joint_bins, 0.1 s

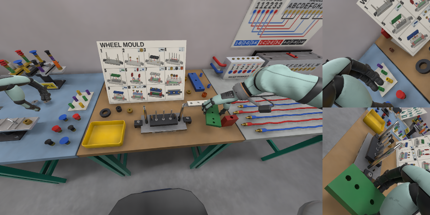R joints 59 95 -48 118 136 -63 -25, 436 -265 938, 0 0 -100, 30 96 0, 49, tips 13 9 105, 20 71 105, 6 71 105. L joints 104 112 -76 132 109 -77 71, 436 331 1054, 0 0 -100, -100 0 0, 30, tips 13 -18 105, 20 -60 105, 6 -61 106. Torso joints 188. Base. Head -6 39. Camera 178 -9 1302, 64 -8 -77, -10 -99 2

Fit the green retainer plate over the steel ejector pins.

137 131 129 134 120 128 154 110 128 128 128 128 128 128 128 128 128 128 128 128 128 128 128 128 94 128 128 128 128 128 128 128 128 128 128 128 128 128 128 128
